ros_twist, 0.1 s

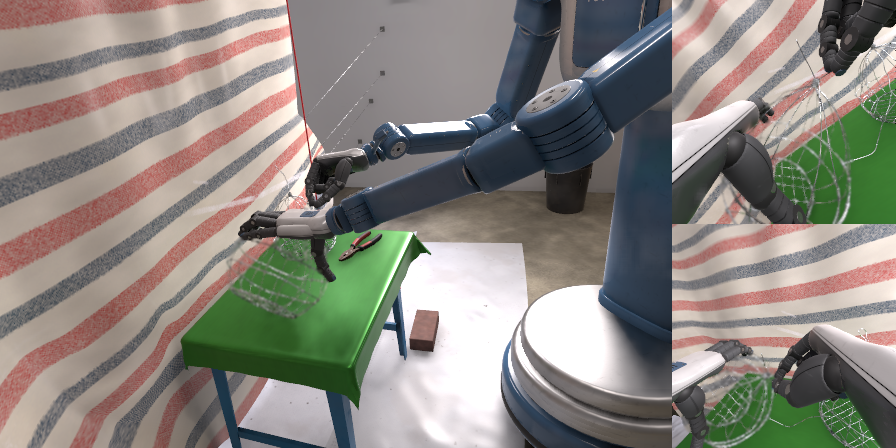R 695 -431 241, 66 34 -67, 66 -69 29, 0, tips 28 60 175, 30 76 175, 7 57 91, -14 54 83, -31 53 77. L 829 -327 158, 34 -32 -88, -59 66 -47, 136, tips 21 51 150, 30 -185 148, 6 -182 153, -18 -189 141, -42 -172 125. Camera 1089 710 741, -33 -84 -43, -90 41 -12

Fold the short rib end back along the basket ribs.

right_twist: {linear: {x: 0.013, y: -0.013, z: -0.036}, angular: {x: 0.00, y: 0.00, z: 0.00}}
right_gripper: {position: 0.000}
right_thumb: {thumb_x: 0.000, thumb_y: 0.000, thumb_z: 0.000}
right_index: {index_x: 0.000, index_y: 0.000, index_z: 0.000}
right_middle: {middle_x: 0.000, middle_y: 0.000, middle_z: 0.000}
right_ring: {ring_x: 0.000, ring_y: 0.000, ring_z: 0.000}
right_little: {little_x: 0.000, little_y: 0.000, little_z: 0.000}
left_twist: {linear: {x: 0.000, y: 0.000, z: 0.000}, angular: {x: 0.00, y: 0.00, z: 0.00}}
left_gripper: {position: 0.136}
left_thumb: {thumb_x: 0.000, thumb_y: 0.000, thumb_z: 0.000}
left_index: {index_x: 0.000, index_y: 0.000, index_z: 0.000}
left_middle: {middle_x: 0.000, middle_y: 0.000, middle_z: 0.000}
left_ring: {ring_x: 0.000, ring_y: 0.000, ring_z: 0.000}
left_little: {little_x: 0.000, little_y: 0.000, little_z: 0.000}
